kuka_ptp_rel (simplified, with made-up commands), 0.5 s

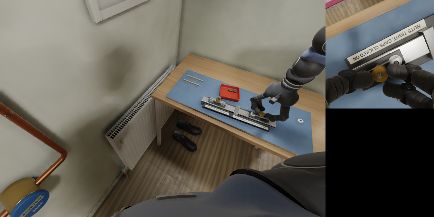R joints 21 113 -35 136 -65 6 109, 393 -580 72, 0 0 -100, 96 29 0, 15, tips 0 -21 159, 15 19 161, -15 16 160. Torso joints 535. Base. Camera 138 -16 606, 60 -17 -78, -26 -96 1

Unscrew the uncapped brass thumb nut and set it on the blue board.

PTP_REL {A1 -0.82, A2 -0.22, A3 1.00, A4 -0.17, A5 -0.26, A6 0.14, A7 -17.93}
GRIP(12.8)
SET_thumb({thumb_x 0.0, thumb_y -0.5, thumb_z -0.3})
SET_index({index_x 0.0, index_y 2.1, index_z -0.4})
SET_middle({middle_x 0.0, middle_y -5.8, middle_z 0.1})
